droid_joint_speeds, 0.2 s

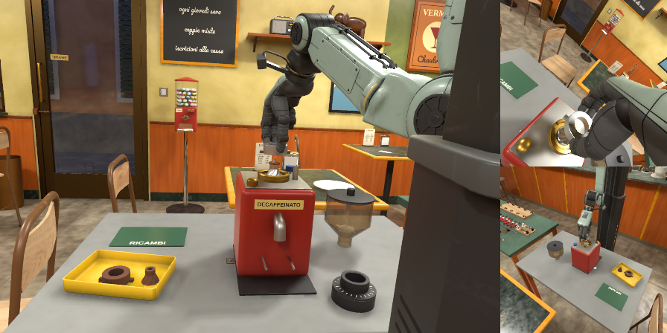R joints -33 -2 122 -8 -84 11, 471 247 310, 0 0 -100, 94 35 0, 50, tips 19 22 149, 31 91 150, 8 92 150, -13 52 68. Torso joints 835. Camera -325 216 418, 97 11 -21, 12 -99 5

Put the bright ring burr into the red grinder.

[0.01, -0.03, -0.02, 0.00, 0.06, 0.00, 0.69, 0.000, 0.000, 0.000, 0.000, 0.000, 0.000, 0.000, 0.000, 0.000, 0.000, 0.000, 0.000, 0.000]
